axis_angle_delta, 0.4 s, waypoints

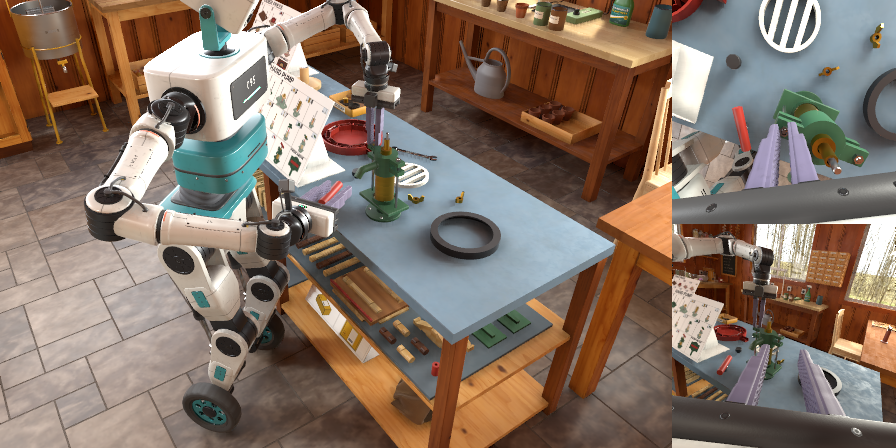R 443 -219 337, 16 98 -14, 99 -16 0, 40. L 409 236 225, 0 0 -100, 99 -14 0, 12. Base. Camera 785 -1251 1037, -26 77 -59, 95 31 -1

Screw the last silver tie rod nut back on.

right position: 0.0 0.0 0.0; rotation: -0.06 -0.23 -0.97 0.1
left position: 0.0 0.0 0.0; rotation: 0.00 0.00 -1.00 30.6; gripper: 0.0
base: 0.0 0.0 0.0
